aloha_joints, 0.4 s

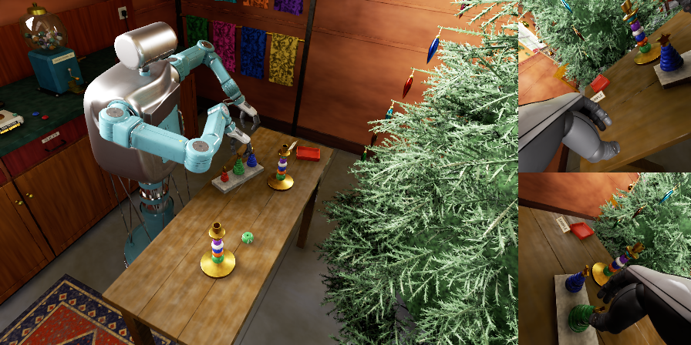R joints 83 6 -89 105 45 -95 91, 426 61 139, -8 -1 -100, 99 10 -8, 29, tips 16 24 125, 23 68 126, 7 68 125. L joints 100 87 -117 133 38 -52 65, 401 347 104, 0 0 -100, -100 0 0, 30, tips 15 -24 124, 24 -69 126, 6 -69 125. Torso joints 321. Base. Camera 704 -1074 1010, -12 76 -64, 98 21 6
[1.747, 1.525, -2.049, 2.326, 0.664, -0.905, 1.141, 0.31, 0.015, -0.024, 0.124, 0.024, -0.069, 0.126, 0.006, -0.069, 0.125, 1.454, 0.100, -1.551, 1.840, 0.779, -1.650, 1.593, 0.30, 0.016, 0.024, 0.125, 0.023, 0.068, 0.126, 0.007, 0.068, 0.125, 0.321, 0.000, 0.000, 0.000]

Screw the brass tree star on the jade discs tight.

[1.747, 1.525, -2.049, 2.326, 0.664, -0.906, 1.140, 0.31, 0.015, -0.023, 0.124, 0.024, -0.069, 0.126, 0.007, -0.069, 0.125, 1.456, 0.102, -1.582, 1.893, 0.699, -1.672, 1.644, 0.29, 0.016, 0.025, 0.125, 0.023, 0.068, 0.126, 0.007, 0.069, 0.125, 0.321, 0.000, 0.000, 0.000]
